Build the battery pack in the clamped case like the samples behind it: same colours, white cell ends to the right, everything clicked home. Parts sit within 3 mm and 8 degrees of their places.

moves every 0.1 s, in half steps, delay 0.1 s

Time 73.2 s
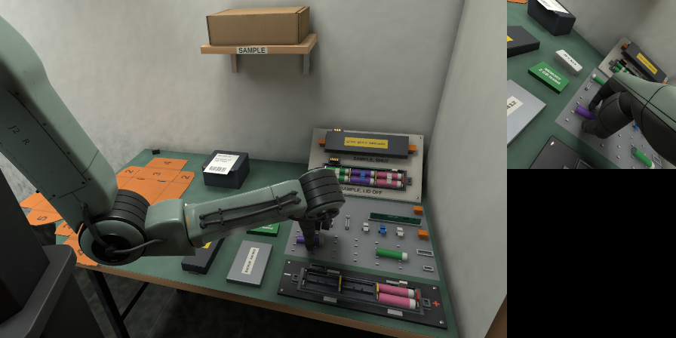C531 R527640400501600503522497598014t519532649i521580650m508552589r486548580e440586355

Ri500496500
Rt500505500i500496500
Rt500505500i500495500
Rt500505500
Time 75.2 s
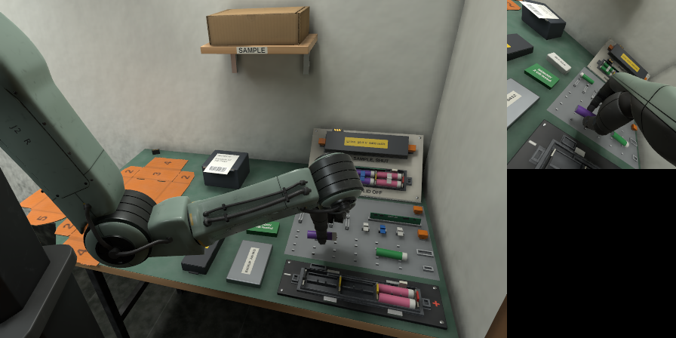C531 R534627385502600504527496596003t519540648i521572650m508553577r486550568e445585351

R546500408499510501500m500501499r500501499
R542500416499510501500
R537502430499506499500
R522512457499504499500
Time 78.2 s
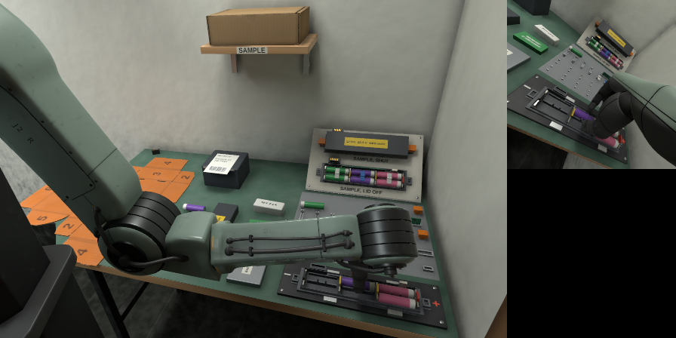C531 R545631364501600503535497593015t519532648i520580650m508553586r486548580e453581344

R447478544504500507500
R426490562504498510500
R412498571505498513500m500500502
R411500573505500513500m500500501
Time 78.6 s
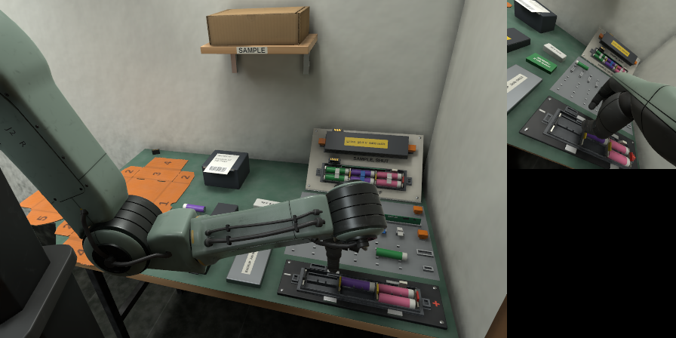C531 R529628377495600506535497594015t519532648i520580650m508553589r486548580e442586349

R411500573505500513500
R411502573506498514500
R411502573506498514500
R411500573507498513500
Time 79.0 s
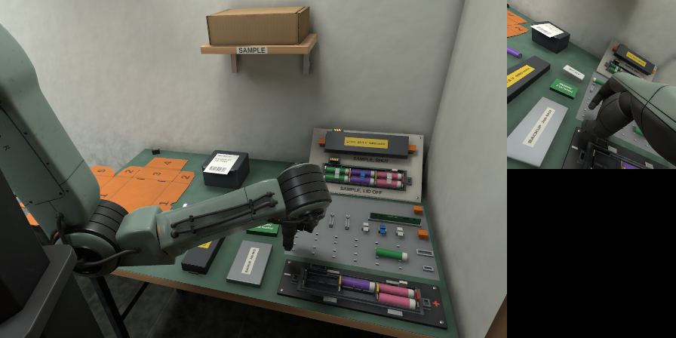C531 R509628393485599509535497594015t519532648i520580650m508552589r486548580e428589352

R411502573507500513500
R411502573505500513500
R411500573505498513500
R411502573507498513500
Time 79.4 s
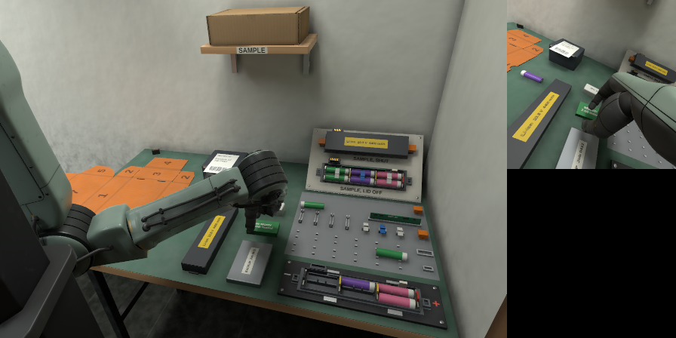C531 R489628410476597511534497594015t519532648i520580650m508552589r486548580e415590351

R411502573507500513500
R411500573506500514500
R411502573506500514500
R412502574507500513500
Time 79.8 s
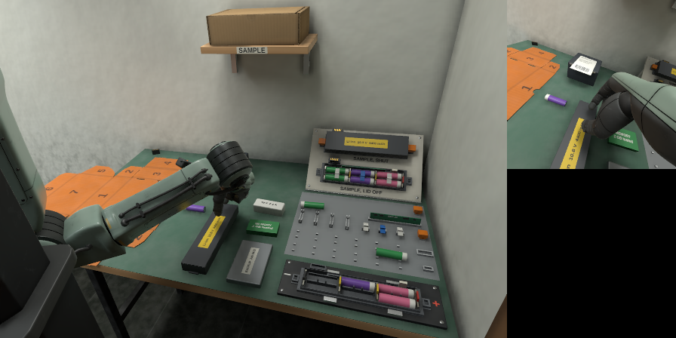C531 R468628426467593514534498594015t519532648i520580650m508552589r486548580e406590347

R417504570507500513500
R436520552506500508500
R458536535504500507500
R481530517
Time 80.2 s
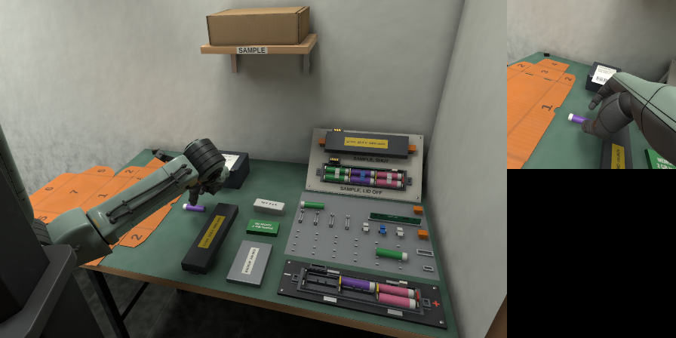C531 R453632438461590517534497594015t519532648i520580650m508552589r486548580e404590343

R497516506
hold
hold
hold
R493508499
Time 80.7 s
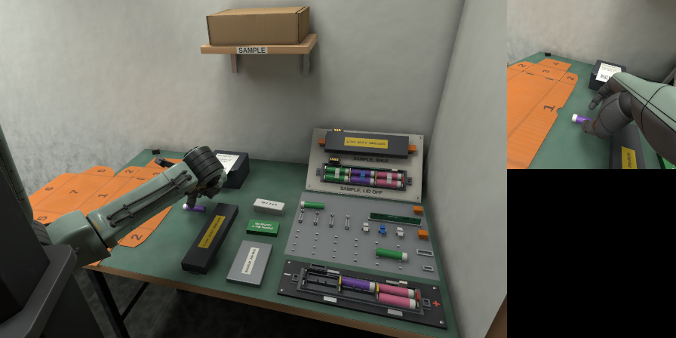C531 R452634439460590518534497594015t519532648i520580650m508552589r486548580e403589343

R486514497
R489518497
R497520500
R500518500
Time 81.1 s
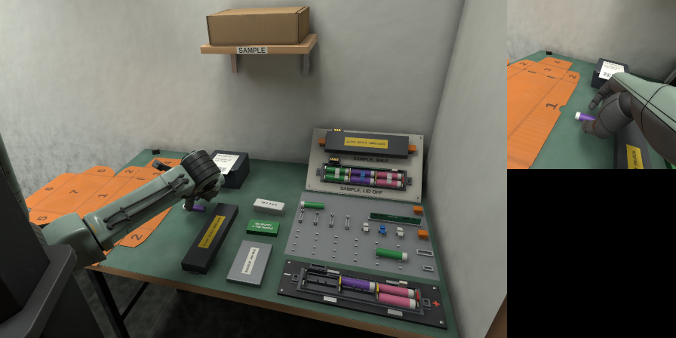C531 R450637438460590518534497594015t519532648i520580650m508552589r486548580e402589342

R500516500
R501512499
hold
hold
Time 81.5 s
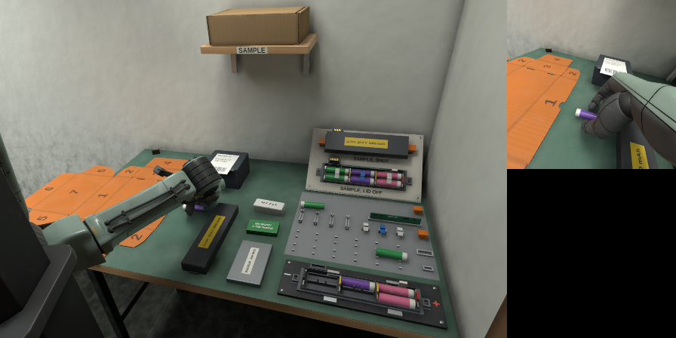C531 R451640438460590518534497594015t520532648i520580650m508552589r486548580e402589342

R499502501
Rt499500500i500499500
Rt499504500i500495500
hold
Ri500495500
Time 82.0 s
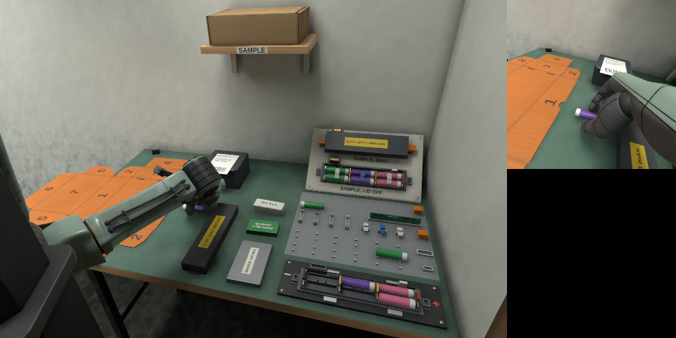C531 R450640438460590518534497594012t520533649i521577650m508552589r486548580e402589342

Rt499505500i500495500
Ri500495500
Rt499505500i500495500
Rt499507500i501494500
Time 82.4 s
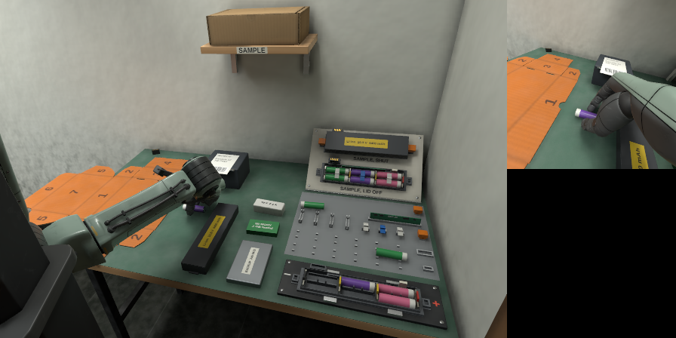C531 R450640438460590518534497594007t520535649i521571650m508552589r486548580e402589342

Ri501495500
Rt499504499i500498500
Rt500509497i501494498m500500499r500500499
Rt500513496i502490496m500500496r500500496
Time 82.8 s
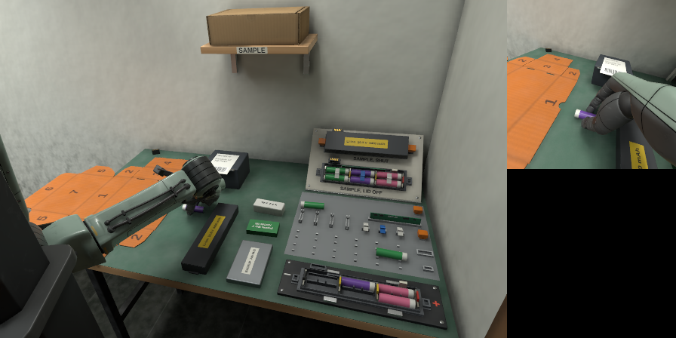C531 R450640438460590518534497594005t521537650i521569651m508553589r486548580e402589342

Rt500516495i502487495
R500494500m500500496r500500496
R500484500i502487496m500500496r500500497
R499468501t501510497i502490497r500500497
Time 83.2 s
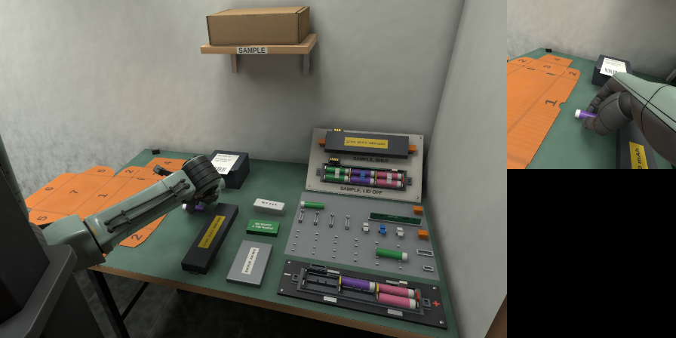C531 R450638438460590518534497594003t519538649i521569650m508553584r487548575e402589342

R503458497500502500500t501507499i501493498m500500496r500501497
R524454478499522501500m500500496r500501497
R547458457499546504500t501508498i501492497
R568474435499568507500t501510497i501491497m500501497r500501498
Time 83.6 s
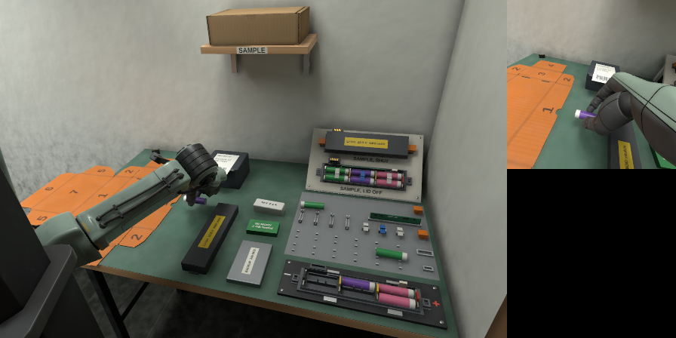C531 R456629434462589524550498586004t519538649i522569650m508553579r486549571e398588339

R582492420496584507500t502511497i502490497m500501497r500501498
R582500420496584507500t502512497i502488497r500501498
R576500429494578506500t502513497i502487496r500501498
R572500433494576506500t502514496i502486495r500501498
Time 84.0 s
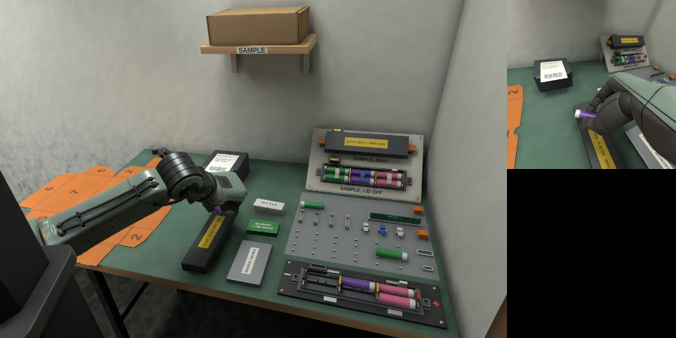C531 R474627418477588541591504541004t520538649i522569651m508554577r486550569e386586336

R568502438494572506500m500500499r500501499
R567500439496568504500
R564500439496568504500
R567502439496570504500
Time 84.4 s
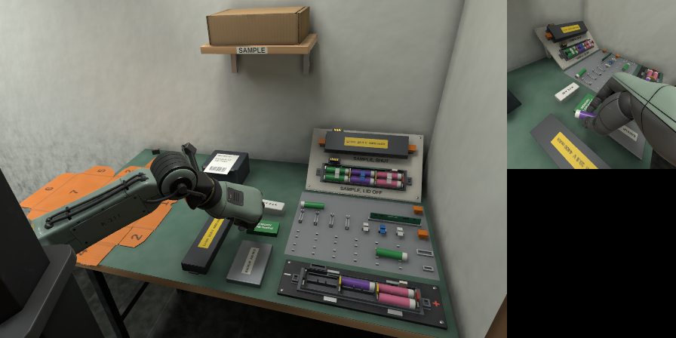C531 R489627404496588547599510489004t520538649i522569650m508554576r486551568e386586336

R569500439496570504500
R572500436500574506500
R576502432504580504500
R582502426504586504500
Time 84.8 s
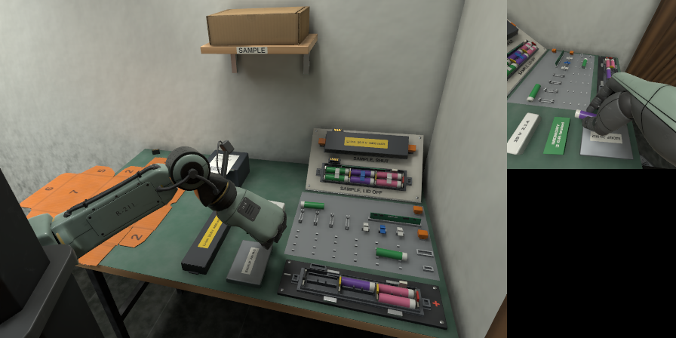C531 R506627390518588544577515438004t520538649i522569650m508554576r486551568e394588341

R586500422504592504500
R587500423504592504500
R586500427506588506500
R583498430507584504500
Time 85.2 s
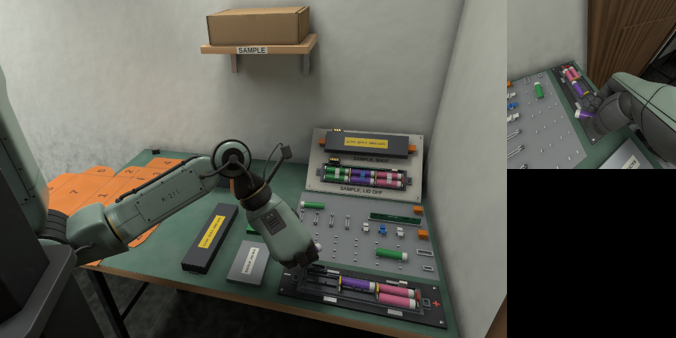C531 R526628372541587529520522405004t520538649i522569650m508554576r486551568e415590352

R578498436504580504500
R570502445504570504500
R549510461503548503500
R526514478500528503500
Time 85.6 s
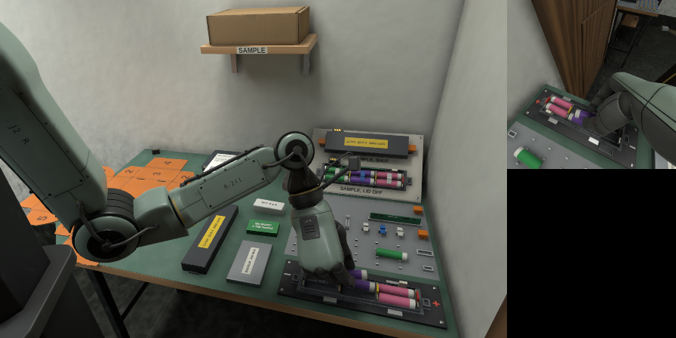C531 R541629360548587510472526408004t520538649i522569650m508554576r486551568e437587358

R508508491
Rt503514496i502487495
Rt503510497i501491497
Rt503507498i501494498m500500501
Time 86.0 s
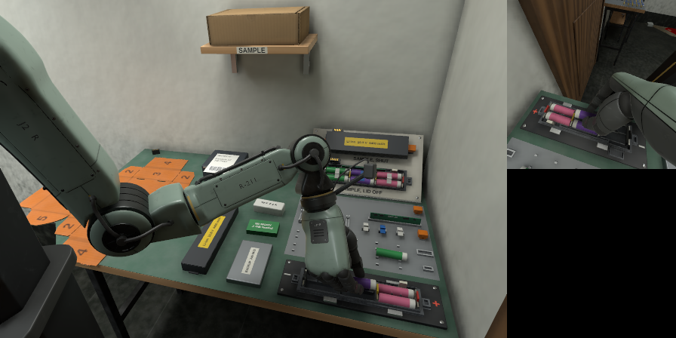C531 R542630358548587507467526409004t521538649i521569650m508554576r486551568e440586359

R500500500500502500500t502507498i501493498r500500501
R501502499t501507498m500500502r500500502
R500504497500502500500
R500504497501504501500
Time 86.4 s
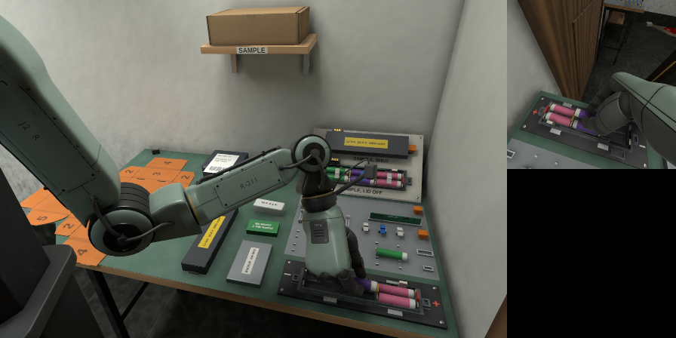C531 R542630358548587506465526410004t522538649i521569650m508554578r486551569e440586359

R500506497
R501516499
R500522500
R499514499
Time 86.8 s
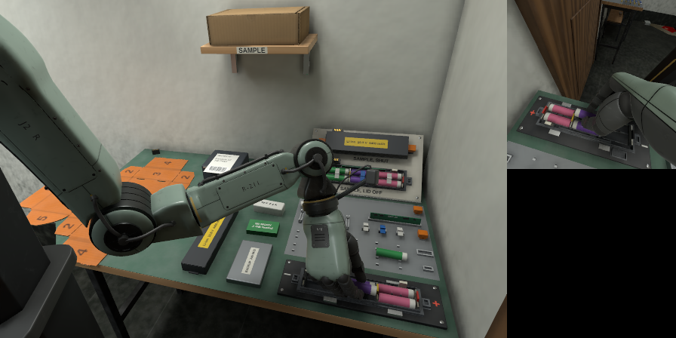C531 R542634358548588506464526410005t522538649i521569650m508554578r486551569e441586359

hold
Rt499507499m500499501r500499501
hold
Rt500505499i501495499
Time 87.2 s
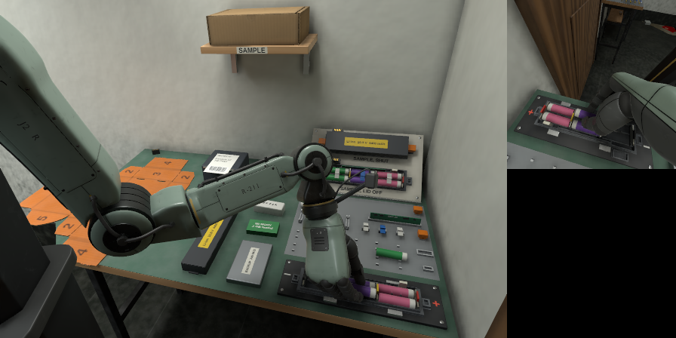C531 R542634357548588506464526410004t521538649i521569650m508553578r486551570e440586359

Rt501501500i500499500m500501499r500501499
Rt501500500i500501500
Rt501499500
Rt500499499i500501499
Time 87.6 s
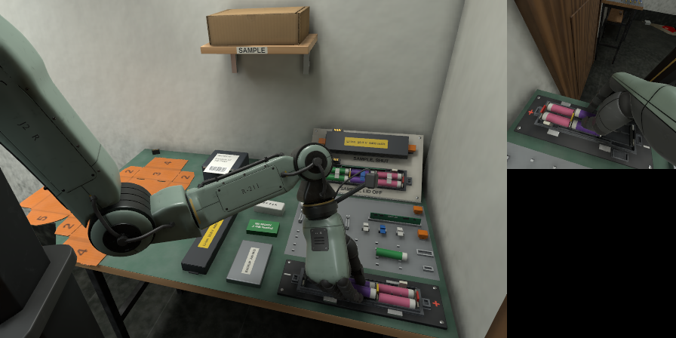C531 R542634357548588506464526410006t522537649i521570651m508554578r486551569e440586359

Rt500497500i500504500m500500502r500499502
Rt499494500i499508500r500498505
Ri499508500m500497506r500498508
Rt499497500m500499505
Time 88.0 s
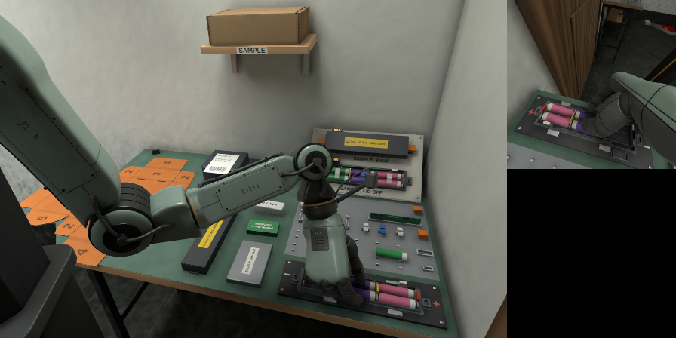C531 R542634357548588506464526410013t521532649i521577650m508553581r486549574e440586359

Rt499501500m500500503r500499505
R500496500m500500503
R500482500m500500503
R503470506499492501500r500500501
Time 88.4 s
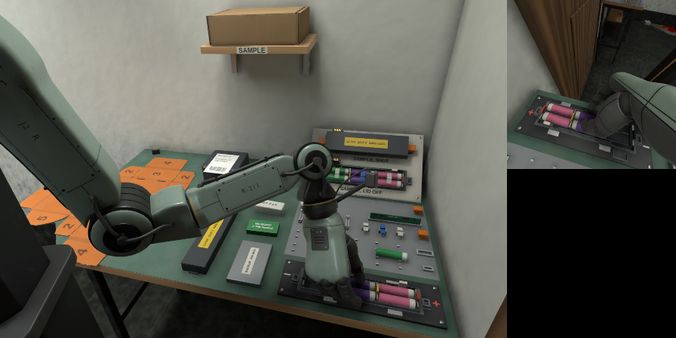C531 R542632357548588506464526410014t520533649i521580650m508552585r487548579e441586359

R513472524493466504500m500500503
R523480539489440506500m500500503
R528490546489428506500
R531496549487422507500
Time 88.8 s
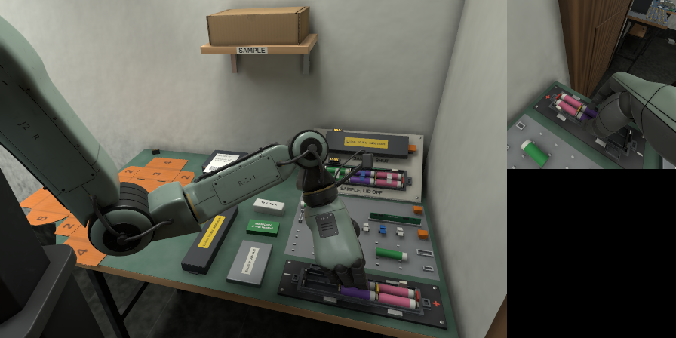C531 R547628365539590518501519402013t520533649i521580650m508552589r486549580e439586359

R531498552487420507500m500500501
R531498552487422507500
R531498552489424506500
R531498552489424506500
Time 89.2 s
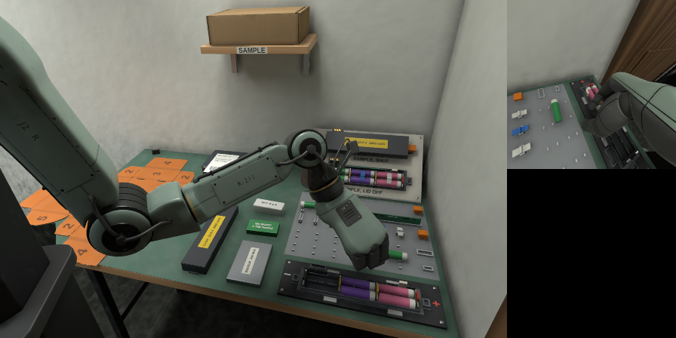C531 R553628378519595526556511418013t520533649i521580650m508552589r486549580e440586360

R531500549489426506500
R531500549489428503500
R528498549490430499500
R525498549491432495500
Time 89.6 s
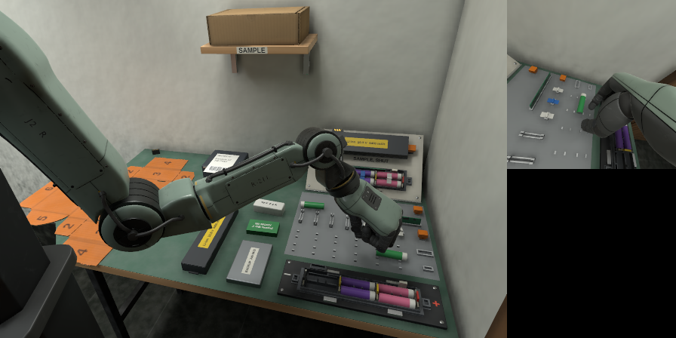C531 R558628389502598522591507460013t520533649i521580650m508552590r486549580e446584360

R522500546494432492500
R522500546496434490500
R524500545494436489500
R522500543494436489500
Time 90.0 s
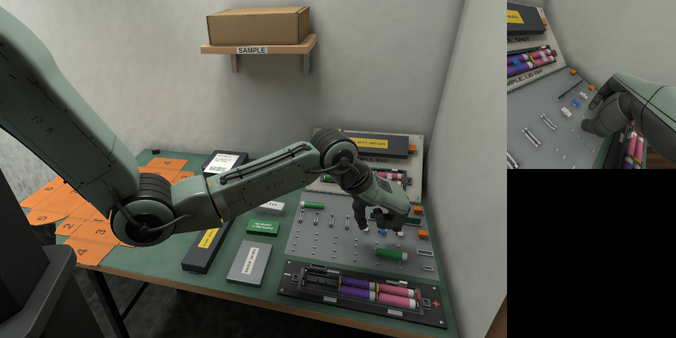C531 R563628399499599516600500510013t520533649i521580650m508552590r486549580e452582361

R522498543496436490500
R522498543496438490500
R521500545496438490500
R521502545496436490500
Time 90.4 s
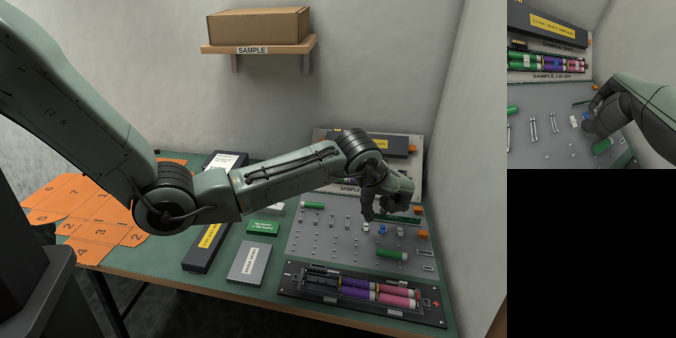C531 R568628408500600510583495556013t520533649i521580650m508552590r486549580e462576362

R522502543494436489500
R521504542496440490500
R513516529497456494500
R506524517498474496500
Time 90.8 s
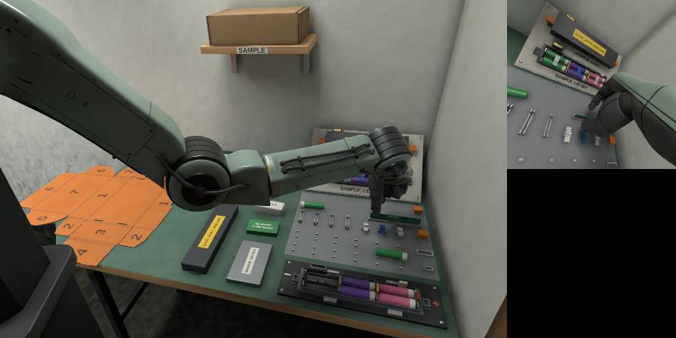C531 R573630417503600506551493586013t520533649i521580650m508552590r486549580e476567365

R502518507
hold
hold
R494502500t500503500i500498500
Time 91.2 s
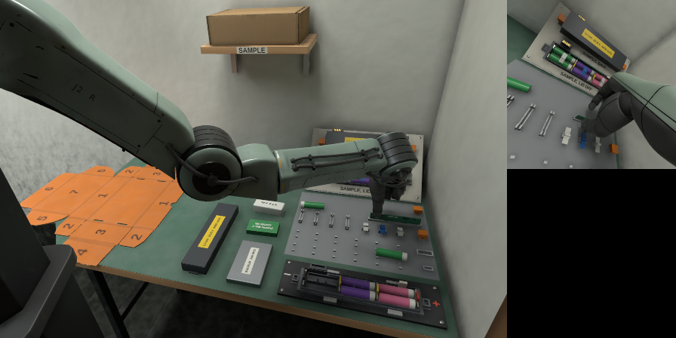C531 R573632418504600506547493588013t520533649i521580650m508552590r486549580e478565366

R490506502t499506500i500494500
R490508502500498500500
R492508500t500502499i500498499
R494512500t501507498i501494498m500500499r500500499
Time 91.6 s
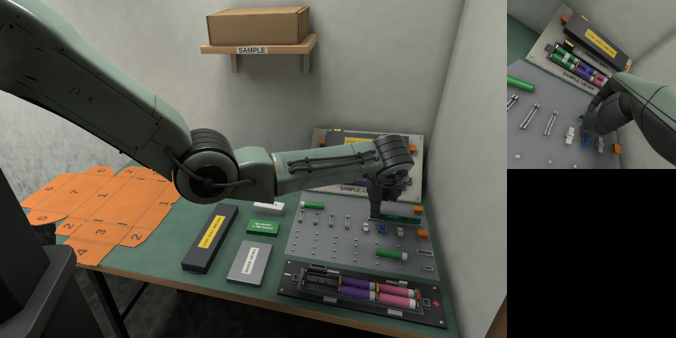C531 R571634418504600506547493588005t519539649i521574650m508552590r486549580e476566366

R497516500t500501500i500499500m500501500r500499500
R499516501r500500501
R500516500m500500501r500500501
hold
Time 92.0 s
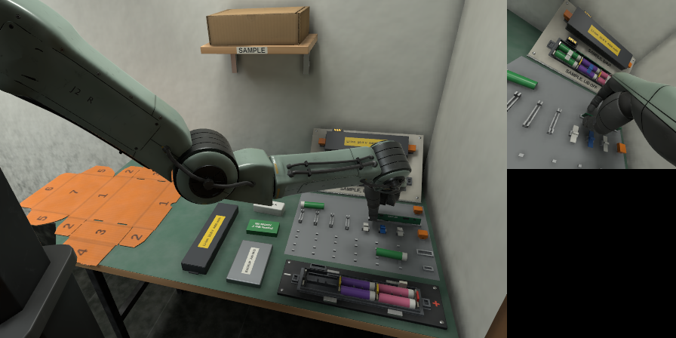C531 R571637418504600506547493588004t520540649i521573650m508553590r486548580e477566366

R500502500
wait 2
Rt500505500i500497500
Rt500507499i501495500
Rt500506500
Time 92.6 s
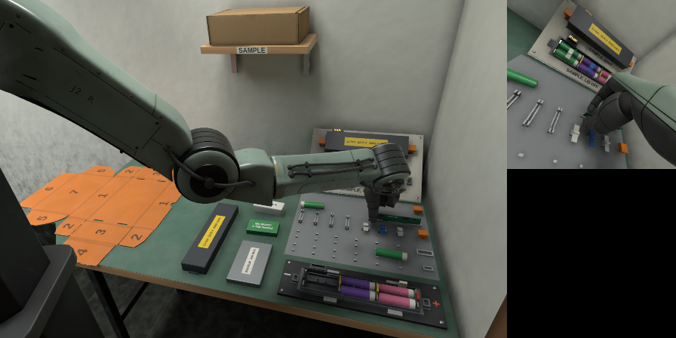C531 R571638418504600506547493588001t519542649i521572650m508552590r486548580e477566366

Rt500505500i501495500
Rt500504500i500495500
Rt500504500i500495500
R500494500t500501500
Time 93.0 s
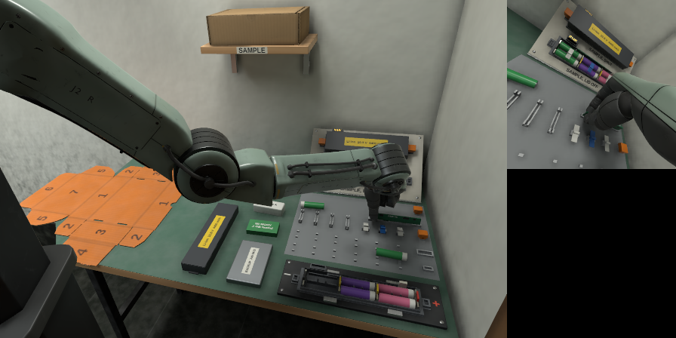C531 R571638418504600506547493588000t520548649i522566651m508552590r486548580e477566366

R500482500t501505498i501496498m500500498r500500498
R500468500t501508497i501493497m500499496r500500496
R497456500
R490450490t500508498i501493498m500500496r500500496
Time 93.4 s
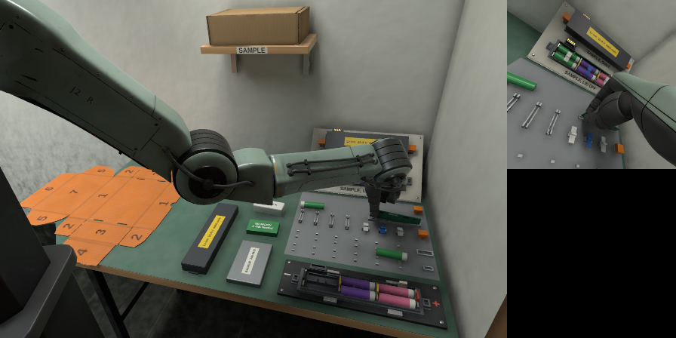C531 R571632418504600506547493588000t520549649i522565650m508552587r486548577e475567365

R477452472499500499500m500500496r500500497
R461464451498500496500m500500496r500500497
R443484429500500494500m500500496r500501497
R433498417498498493500
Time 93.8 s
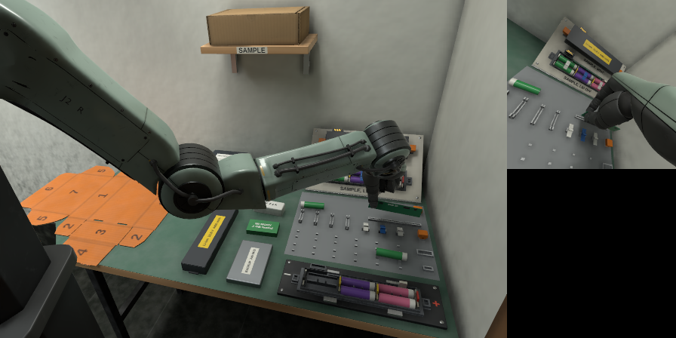C531 R564623410507600506547492588000t519549649i522566650m508552582r487548574e464576360

R430502414498498493500i501492497m500500496r500501497
R430504414498498493500
R430504414498498493500m500500497r500501497
R430504414497500494500
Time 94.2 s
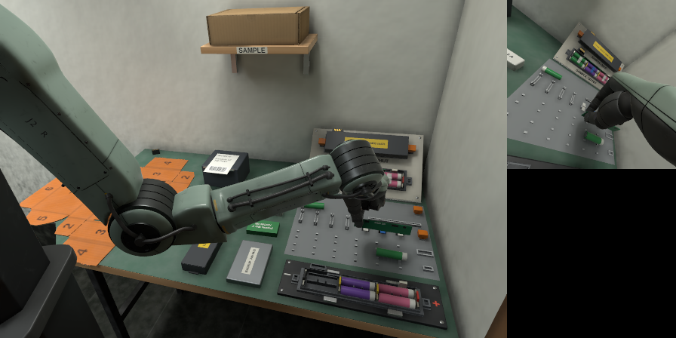C531 R549623391514599505545489589000t519549649i522565650m508552578r486550570e445585352

R432504415497500494500m500501498r500501498
R440508426497498494500
R454516444498498496500
R472526465
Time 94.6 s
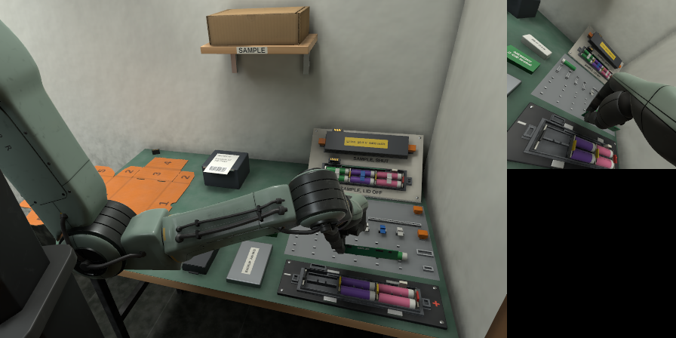C531 R536624374519598504544488589000t519549649i522565650m508553576r486551568e431588349

R490532485
R500530497
R500524500
R500514500
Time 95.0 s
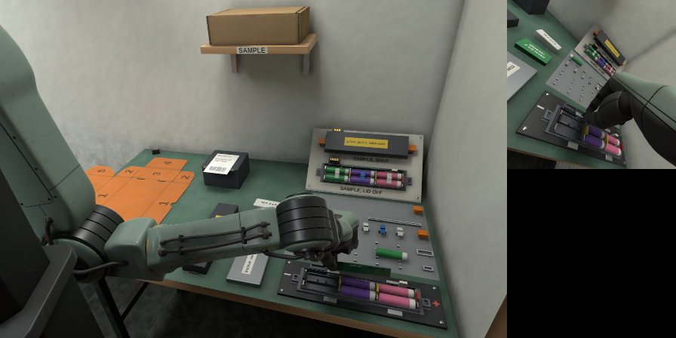C531 R533630371519598504544488589000t519549649i522565650m508553576r486551568e429589349

hold
R500502500
hold
hold
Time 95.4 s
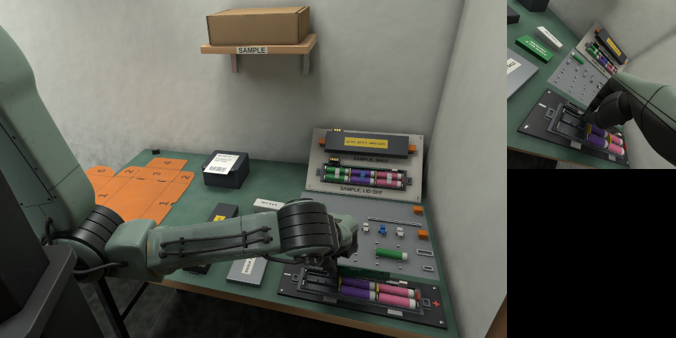C531 R533632371519598504544488589000t519549649i522565650m508553576r486551568e429589349

R499500499498500496500
R496502499498500493500
R496504499500500492500
R499506499498500493500
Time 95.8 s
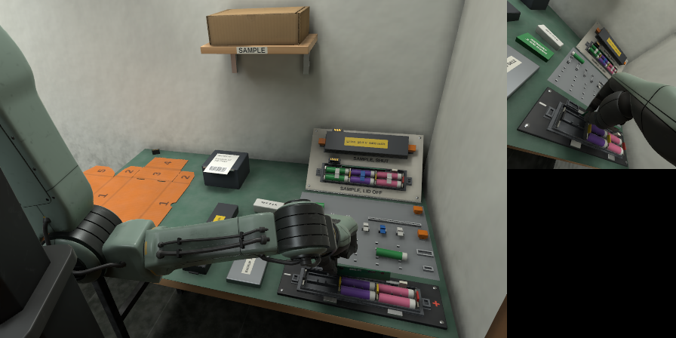C531 R533632371523597503543487589000t519549649i522565650m508553576r486551568e426589349

R500508500498500496500
R500508500
R500506500
hold
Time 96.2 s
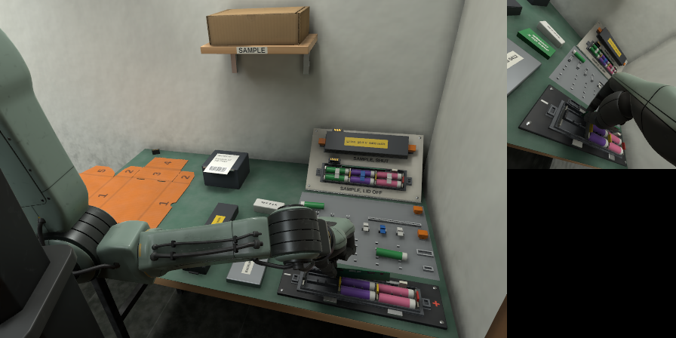C531 R533634370525597503543486589000t519549649i522565650m508553576r486551568e425589349

hold
hold
R500502500501500501500
R501502499503498506500
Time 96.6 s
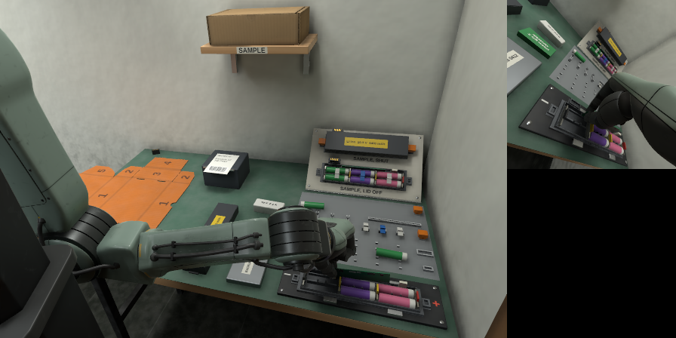C531 R533634370525597503543486589000t519549649i522565650m508553576r486551568e425589349

R504502498503500511500
R507500498503502514500
R504500498503500511500
R501500499503500506500
